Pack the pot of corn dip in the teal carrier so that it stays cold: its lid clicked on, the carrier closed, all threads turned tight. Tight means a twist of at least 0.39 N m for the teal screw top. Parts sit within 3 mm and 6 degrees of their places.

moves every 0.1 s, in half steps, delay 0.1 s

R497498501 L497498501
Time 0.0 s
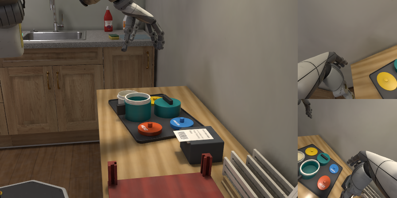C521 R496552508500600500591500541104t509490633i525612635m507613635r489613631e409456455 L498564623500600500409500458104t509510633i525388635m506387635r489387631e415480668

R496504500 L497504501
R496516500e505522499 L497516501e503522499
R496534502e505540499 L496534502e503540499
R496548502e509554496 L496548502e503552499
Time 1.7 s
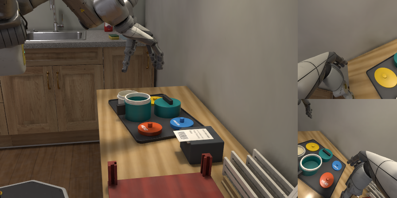C521 R496569508500600500591500541104t509490633i525612635m507613635r489613631e409473455 L498581623500600500409500458104t509510633i525388635m506387635r489387631e415498668

Li501500500r500564471
Lr501556448
Lr503528447
hold
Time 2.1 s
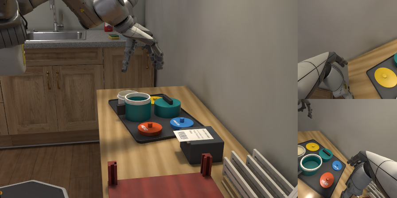C521 R496569508500600500591500541104t509490633i525612635m507613635r489613631e409473455 L498581623500600500409500458104t509510633i526388635m506387635r489456582e415498668

Lr500501490
Lr500501497
Rm500499500 Lr500500499
Ri498500500m499487501r500493501
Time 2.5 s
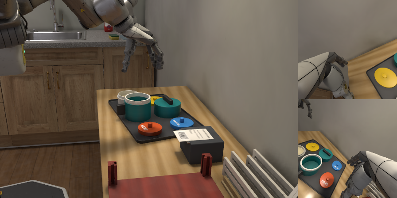C521 R496569508500600500591500541104t509490633i525612635m507612635r489613631e409473455 L498582623500600500409500458104t509510633i526388635m506387635r489457571e415498668

Ri495500500m498454486r499465497
Ri493500499m499443464r500436470
Ri494500499m501455452r500442450
Rm501481465r503472448
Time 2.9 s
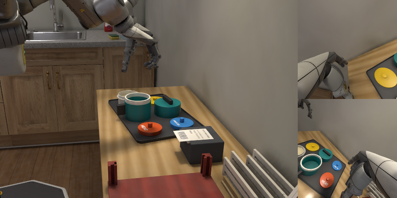C521 R496569508500600500591500541074t509490633i517612634m506549593r489544592e409473455 L498582623500600500409500458104t509510633i526388635m506387635r489456571e415498668

hold
Rm501498493
Rm501500495r500500496
Rr500500498
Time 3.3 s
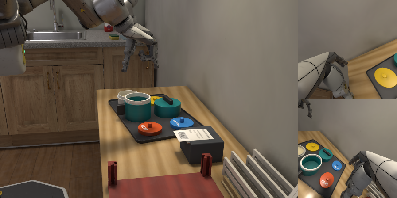C521 R496569508500600500591500541073t509490633i517612634m507547582r489544572e409473455 L498582623500600500409500458104t509510633i526388635m506387635r489456571e415498668

hold
R497498501t501504501i500492502
R501502503t501507501i499489502
R502504504t502510500i500487501
R501504503t502510500i500489500
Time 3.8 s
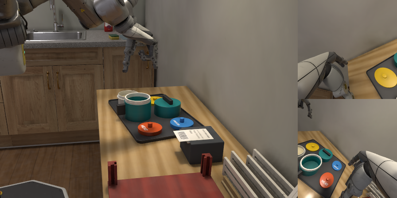C521 R497570509500600500591500541060t510498634i516601636m507547581r489544571e410474454 L498582623500600500409500458104t509510633i526388635m506387635r489456571e415498668

Rt502510500i500490500
Rt502510500i500490500
Rt502510500i500490500
Rt502510500i500490500
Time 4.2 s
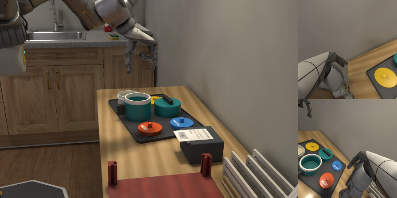C521 R497570509500600500591500541041t512510634i516587636m507547581r489544571e411475454 L498582623500600500409500458104t509510633i526388635m506387635r489456571e415498668

Rt502510500i500489500
R495496501t502509500i500494500
Rt501508500i500494500
Rt501503500i500498499
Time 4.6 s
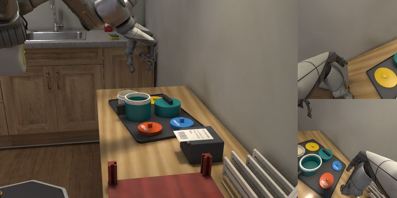C521 R497570509500600500591500541026t514521634i516578636m507547580r489544571e410475454 L498582623500600500409500458104t509510633i526388635m506387635r489456571e415498668

Rt500501500i501492499m500500499r500500499
Rt500499500i500499500m499500500r500499500
Rt500503500r500500501
Rt500504500i500498500r500500501
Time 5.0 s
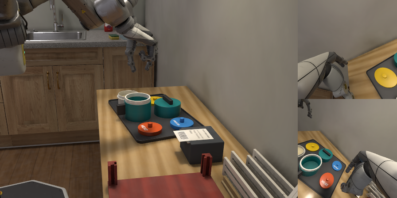C521 R497570509500600500591500541021t514523634i517573635m507547580r489543571e410475454 L498582623500600500409500458104t509510633i526388635m506387635r489456571e415498668

R497498501t500500501i499501500
R503500499499498497500t500502500
R512502495e515524481
R523504488499500495500e521540468
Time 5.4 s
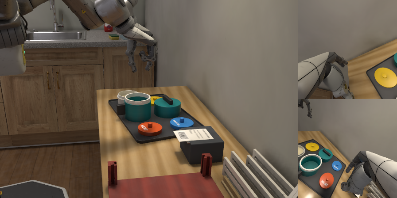C521 R498570508501600500591499542019t514526634i516575635m506547580r489543572e411476452 L498581623500600500409500458104t509510633i526388635m506387635r489456571e415498668

R534508485500502493500e526556459
R541514484498500492500e532574452
R548522484498500492500e541590450
R554528487498500492500e547604451
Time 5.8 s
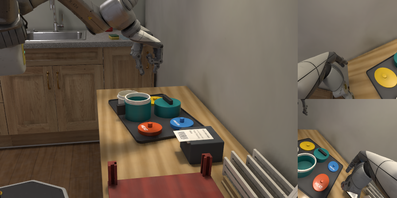C521 R506573505505600499591496542018t515527634i516575635m506547580r489543572e417490444 L498582623500600500409500458104t509510633i526388635m506387635r489456571e415498668

R557538489498502492500e553620456
R559544497496502491500
R561552507495502493500
R559560518493502496500
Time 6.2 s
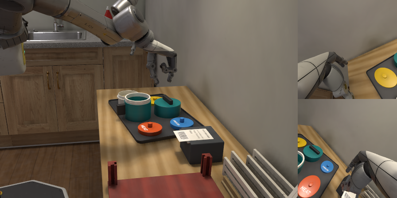C521 R519581503510599497591492541018t515527634i516575635m506547580r489543572e428514436 L498582623500600500409500458104t509510633i526388635m506387635r489456571e415498668

R555564529492500498500
R550566541491498499500
R542566552493498500500
R534562561492498502500e564620553
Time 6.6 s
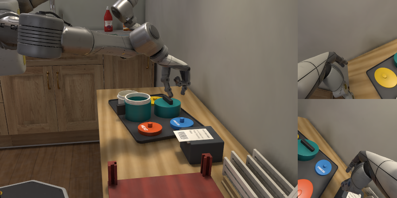C521 R531597511509599492591495542018t515527634i516575635m506547580r489543572e441541441 L498582623500600500409500458104t509510633i526388635m506387635r489456571e415498668

R527558566491498504500e561612563
R519552567491496504500e553596565
R513542565492496502500e543578562
R508532558492496502500e536564558
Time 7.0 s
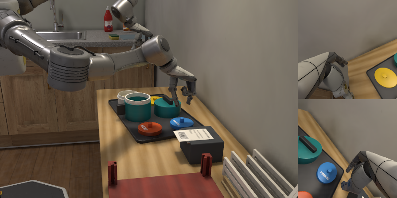C521 R536609524505599486590501544018t515527634i516575635m506547580r489543572e452560453 L498582623500600500409500458104t509510633i526388635m506387635r489456571e415497668

R503526548494496503500e528550551
R499516534e519534536
R497508521497498501500e512518523
Re506510513
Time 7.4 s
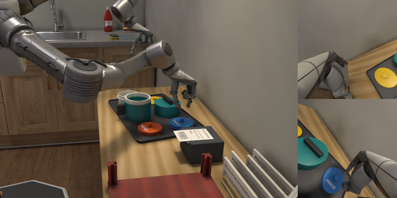C521 R537613531504599483589505546018t515527634i516575635m506547580r489543572e456568460 L498582623500600500409500458104t509510633i526388635m506387635r489456571e415497668

hold
hold
hold
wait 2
R499516502
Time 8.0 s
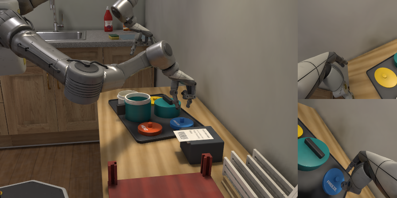C521 R537613531504598483589505546018t515527634i516575635m506547580r489543572e456568460 L498582623500600500409500458104t509510633i526388635m506387635r489456571e415497668

R499534502t500501500i500498500
R497548501t501505500i500495500
R497550501i500495500
R497542501t501504500i500495500
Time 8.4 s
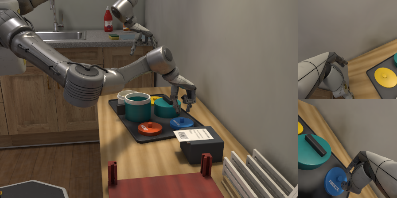C521 R537621531503598483589505546014t515529634i517572636m506547580r489543572e455573461 L498582623500600500409500458104t509510633i526388635m506387635r489456571e415497668

R496526502t500503500i500495500
R497512501t500503500i500495500
Rt500503500i500494500
Rt500501500i500494500
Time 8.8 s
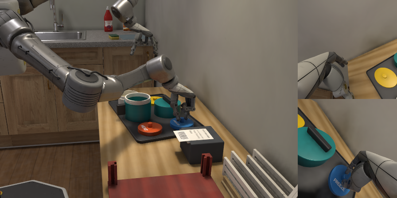C521 R537626531503598483589505546007t516533634i517566636m506547580r489543572e454575462 L498582623500600500409500458104t509510633i526388635m506387635r489456571e415497668

Ri500498500
Rt500508498i501492497m501500499r500500498
Rt502516495i503486494m501500496r500500497
R497494501t502521493i503481492r500500497 L497500498t501496501i500502501m500502500
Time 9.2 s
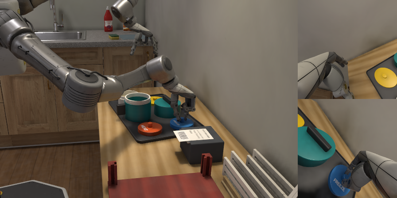C521 R537627531503598483589505546004t516535634i517563635m507547578r489543569e454575462 L498582623500600500409500458104t509510633i526388635m506387635r489456571e415497668

R497474501t502520494m500500497r500500497 L488512484500508500500t501495501i500505501m500505500
R496450502t502520494m500500497r500500497 L479528465500518500500t500497501i500504501m501500500
R491422504501498498500t502519494m500500497r500500497 L471544442500528500500t500495501m500502500r500500499
R482406508500492500500t502519494m500500497r500500497 L464554426498534499500t500500499i500494498r501500500
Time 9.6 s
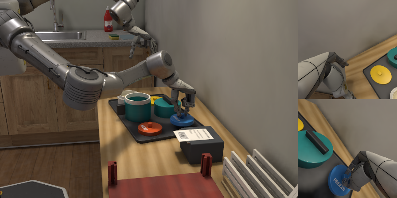C521 R537618532504598483588504547004t516535634i517563635m507548575r489543566e455571460 L495587616500600500405500469096t509505634i525396637m507390635r489456571e416499667

R467402513500482500500t502519494m500500497r500501497 L460562417498538499500t500500499i500497498m500503500r500501500
R449412524500474500500t502519493m500500497r500501497 L459564419500538500500i500497498r500500501
R436434530500468500500t502519493m500500497r500501497 L460564417500538500500i500497498
R431456532499464502500t502519493m500500497 L461564420498538499500
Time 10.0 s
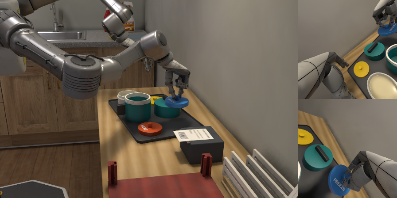C521 R528601536508598484580504560004t516535634i517563635m507548571r489545562e454561456 L488600599500600501400500496094t510505633i525397637m507392635r489457572e421506662

R429474531499462502500t501519494m500500497r500501498 L464560426498536499500
R429484531501462503500t501519494m500501498r500502499 L467552437498530499500t500498501i501493498m500501500r500500499
R428492533501462503500t501519494 L475540456500520500500t500500501i501494498
R426494532501462503500t501519494 L484526475500512500500i501494498
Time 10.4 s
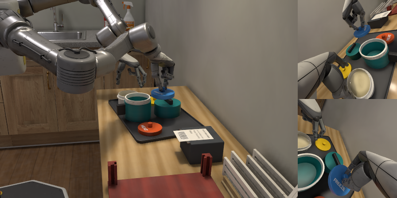C521 R514598542511598486561504579004t516535634i517563635m507549568r489546560e452557452 L481612586500600501401500517095t510505634i525395637m507393635r489456571e425513656

R426496532500462500500t501519494 L492512491498506499500i501495498
R428498533500462500500t501519493 Lt500500499
R431502532501464503500t501519493 L497498501
R436504530501466503500t501519493
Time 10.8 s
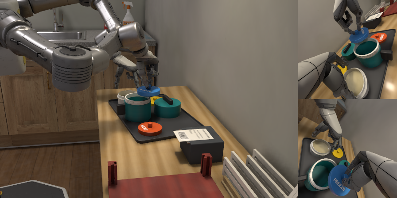C521 R500598549515598489538505592004t516535634i517563635m507549568r489547560e450555450 L481614584500600500402500520095t510505634i526394637m507393635r489456571e426515656

R449510524502472501500t501519494 Li500495498
R461512517502480501500t501519494
R476510509499488502500t501519494
R488506505t501519494
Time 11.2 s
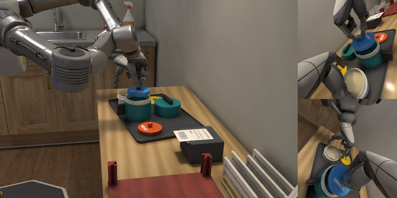C521 R492600552516598491523505597004t516535634i517563635m507549568r489547560e450556450 L481614584500600500402500520095t510505633i525394637m507393635r489456571e426515656

Rt501519493
Rt501519493
Rt501519493
Rt501519494
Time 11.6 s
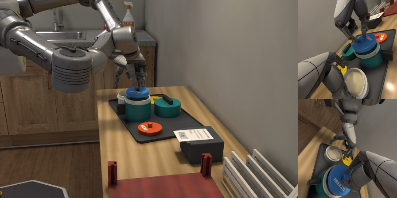C521 R492601552515598491523505597004t516535634i517563635m507549568r489547560e450556450 L481614584500600500402500520095t510505633i525394637m507393635r489456571e426515656

Rt501519494
Rt501519494
Rt501519494 L496498502
Rt501519493 L495496501
Rt501519493 L495496501
Rt501519493
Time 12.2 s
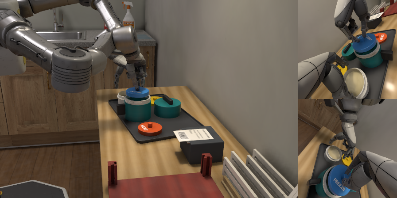C521 R492601552515598491523505597004t516535634i517563635m507549568r489547560e450556450 L481613584500600500402500520095t510505633i525394637m507393635r489456571e426514656

Rt501519494
Rt501519494
R496504502t501519494 L497508501
R498514503t501519494 L499524502
R498522503t501519493 L499534502
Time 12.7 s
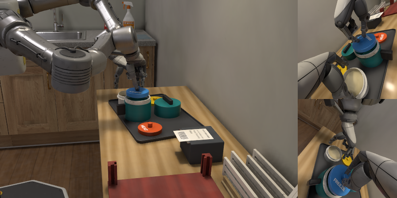C521 R492602552515598491523505597004t516535634i517563635m507549568r489547560e450558450 L481616585500600500402500520095t510505633i525394637m507393635r489456571e426516656

R498526503t501520493 L499530502
R496536502t501519493 L497520501t501495501i500497499m500503500
R497552501t501519494 L497508501t501494501i500498499m500505500
R496562500t501519494 L496502502t501497500m500505500
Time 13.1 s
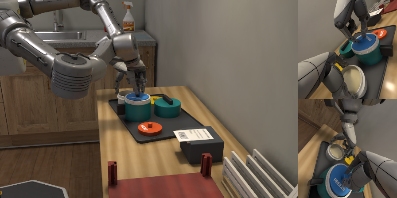C521 R492611553515598491523505597004t516535634i517563635m507549568r489547560e449563451 L481620585500600500402500520091t510503634i525395637m507396635r489456571e427520656

R497564501t501519494 Lt500501500i500496498m500505500
R497556501t501519493 Lt500493501m500503500
R497540501t501520493 Lt500484502i500499500m500506500r500500497
R497524501t501510497i502491497 Lt501476501i500503501m500509500
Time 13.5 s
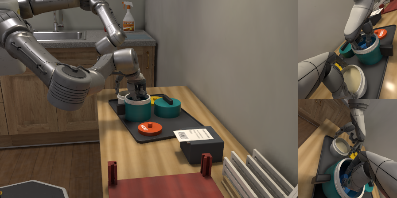C521 R492623553515599491523505597004t516535634i517563635m507549568r489547560e447570452 L481621585500600500402500520090t510502634i525395637m507397635r489456570e427520656

R497512501t500499500i500499500 Lt500478501i500504501r500500497
R497506501i500501500 Lt500481501i500506501m500512500r500500497
Rt500499500 Lt500482500r500500497
Ri500501500 Lt500482500r500500497
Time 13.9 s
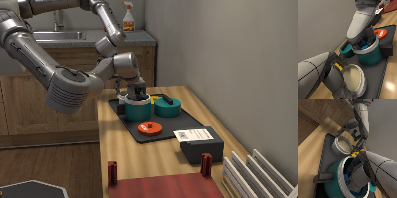C521 R492625553515598492523505597007t516533634i517565636m507549568r489547560e446572452 L481621585500600500402500520088t510499634i525396637m507396635r489456566e427520656

Rt500499500 Lt500481501r500499497
Lt500481501r500499497
R496486502i500501499 Lt500481501r500499497
R497466501 Lt500481500r500499498
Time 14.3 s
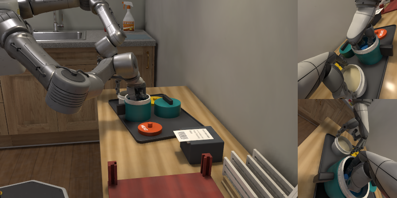C521 R492624553515598492523505597008t516532634i517565635m507549568r489547560e446571452 L481621585500600500402500520088t510499634i526396637m507396635r489455562e427520656

R497438501t500501500 Lt500481500r500499498
R497414501i499502500m500500502r500499502 Lt499481500r500499499
R504400498500502500500i499502501m500498504r500499505 L497486501t499482501r500499499
R519398488501508503500m499498508r500499506 L497462501t499482501
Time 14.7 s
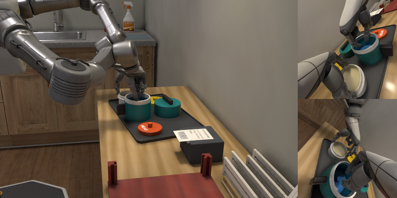C521 R493608552516598492523505597008t516533634i517567635m507548570r489546563e449561450 L481620585500600500402500520087t510499634i526396637m507396635r489454560e427519656

R540418475504514505500m499500505r500499506 L498430499t499482500
R562446460505520507500m500500503r500499505 L497402498t499482500
R578472448506526510500m500500502r500498504 L502392485t499482500
R586488443507530508500 L509400464t499482500e492444474
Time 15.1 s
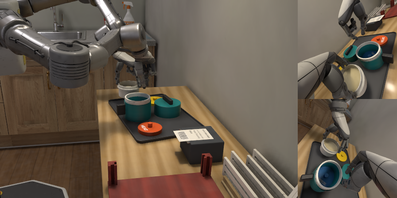C521 R507596543508599494539503592008t516533634i516568636m507547576r489544570e449551448 L481600583500600500402501520087t510499634i526396637m507396635r489454560e424508657

R588496442507530508500m500500502 L520426438t499482501e506468450
R588498442507530508500m500500502 L528458412t499482501e521496424
R584500447506528506500m500500502 L531486398t499482501
R574502452505524503500m500500502 L531498398500500500500t499482500
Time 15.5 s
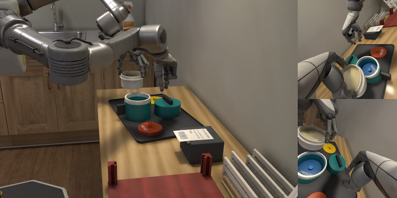C521 R525596532501600498556501583008t516533634i516568636m507547578r489543571e450551448 L488593564499600500402499520087t510499634i526396637m507396635r489454560e427504643

R554504462503518502500m500500502 L525502413t499482500
R534504478502512501500 L517504434t499482500
R515504490501508498500 L511504458t499482500
R504502498501504498500 L506504482t499482500
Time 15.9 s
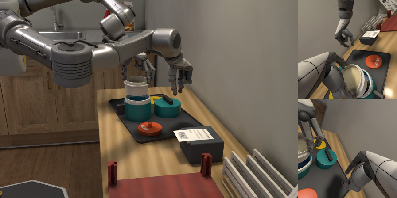C521 R532598527499600500563500578008t516533634i516568636m507547580r489543571e451552450 L492594552499600501402499520087t510499634i526396637m507396635r489454560e430509629

L500500496t499482500
Lt499482500
Lt499482501
Lt499482501
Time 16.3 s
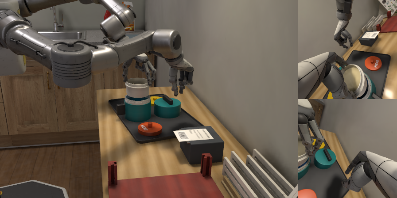C521 R532598527500600500563500578008t516533634i516568636m507547580r489543571e450553449 L492595551500600500402500520087t510499634i526396637m507396635r489454560e430510628

Lt499482501
Rt500499500i500502500m500500501 Lt499482500
Rt498490502i500513502m499501509r500499506 Lt499482500
Rt496475503i502527503m498514536r499502528 Lt498482500
Rt494465500i505536500m498544550r498523552 Lt498482500
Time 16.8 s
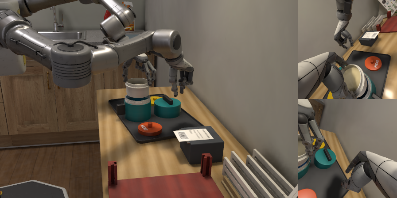C521 R532598527500600500563500578027t514522636i517583638m506548595r489541581e450553449 L492595551500600500402500520087t510499634i526396637m507396635r489454560e430510628

Rt495468497i508528497m499557541r498559551 Lt498482500
Ri506516496m501545517r500560529 Lt498482500
Rm502523502r502539507 Lt498482500
Rm501512500r502517499 Lt498482500
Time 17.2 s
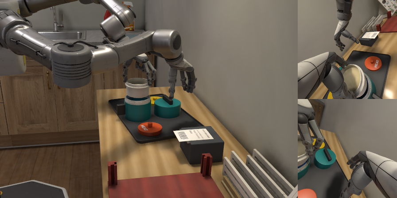C521 R532598527500600500563500578100t509491633i524608636m506606635r488603633e450553449 L492595551500600500402500520087t510499634i526396637m507396635r489454560e430510628

Ri501504499r500510499 Lt498482500
Rt501505500i501502499m500493500r500497499 L496502502t498482500
Rt501508501i501497500m500489500r500490499 L495512504t498482500
Rt502510501i500492500m500490500r500489500 L495520504t498482500
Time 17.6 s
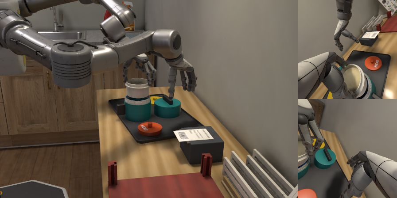C521 R532598527500600500563500578094t510495634i525608636m506604635r489604631e450553449 L492596552500600500402500520087t510499634i526396637m507396635r489454560e430511629

Rt502510500i500491500m500492500r500492500 L495524504t498482500
Rt502510500i500491500m500491500r500491500 L496530502t498482501
Rt502510500i500490500m500490500r500490500 L497536501t498482501
Rt502510500i500490500m500489500r500489500 L497536501t498482500
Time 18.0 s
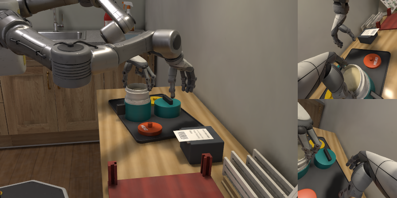C521 R532598527500600500563500578070t512508634i525595636m506593636r489592631e450553449 L492603552500600500402500520087t510499634i526396637m507396635r489454560e431515628

Rt502510500i500491500m500489500r500490500 L497530501t498482500
Rt502510500i500491500m500489500r500489500 L496522502t499491501i500502501m500506500
Rt502509500i500490499m500489499r500489500 L496512502t500500501i500501500m500501500
Rt501509500i500489499m500494499r500495500 L496504502t500501500i500499500m500499500
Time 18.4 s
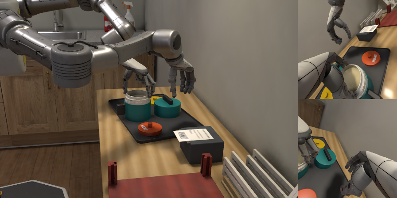C521 R532598527500600500563500578041t514522634i525581635m506577635r489576631e450552449 L492609552500600500402500520089t510501634i526395637m507395635r489454560e432518627

Rt501504500i500494500m500495500r500496500
Rt500503500i500496500 Lt500501500i500499500m500499500
Rt500499500i500499500m500501500 L497500501m500499500
Rt500505499i500497499m500499499 Lt499505500m500495500r500500501
Rt500501500i500499500m500499500 Lt499507499i500497499m500492500r500502505
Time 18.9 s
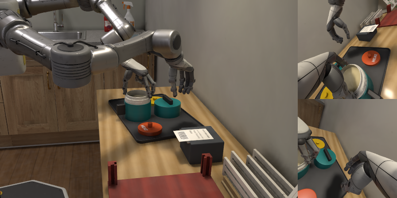C521 R532598527500600500563500578033t514526634i525575635m506575635r489574631e450553449 L492609552500600500402500520094t510503634i526393637m507392635r489454560e432518627

Rt500502500m501500500 Lt499506499i499495499r500503507
Rt500508499i500496500m500498500 L497494501i499494498m500498500r500503507
Rt500500501i500499500m500500501 L500476504t500502500r500501506
Rt500503500i500498500m500499500 L504460514t500497500i500501500m500503500r500500504
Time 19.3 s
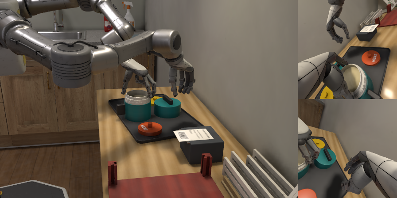C521 R532598527500600500563500578026t515531634i525573635m506573635r489574631e450553449 L492608552500600500402500520104t509509633i525388635m507387635r489457568e431517627

Rt499497500i500501500m500501500 L513462542t501493501i501506501m500506500
Rt500498500 L525480570t502490501i501510501m500509500
L535506587t501491500i500510500m500510500
L536528590t501495500i500510500m500510500
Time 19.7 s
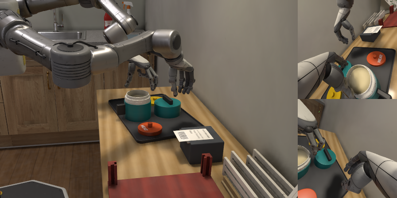C521 R532598527500600500563500578029t515528634i525573635m506574635r489574631e450553449 L497603564500600500402500520087t510500636i526398636m507396635r489457571e431516637

L535540587i500510499m500510500
L534542584t500498499i500510500m500510500
L533544586t501494500i500510500m500511500
L532544585t501491500i500510500m500511500
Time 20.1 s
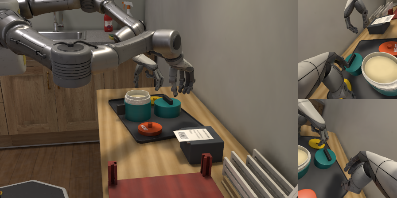C521 R532598527500600500563500578029t515528634i525573635m506574635r489574631e450552449 L505613582500600500402499520069t511496634i526411636m507410635r489457571e430525648

L529542574t502490500i500511500m500511500
L522536561t502490500i500510500m500511500
L515528543t502490500i500505500m500505500
L508518526t502490500i500503500m500504500
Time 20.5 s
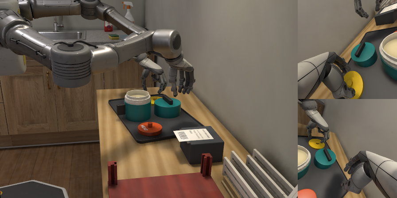C521 R532598527500600500563500578029t515528634i525573635m506574635r489574631e450552449 L510620594499600500402499520046t513485634i526423635m507422635r489457571e429533655

L503508511t500500499
Lt500496499i500505499m500505499r500500499
Lt500499500i500501500m500501500r500500501
Lt501496500r500500501
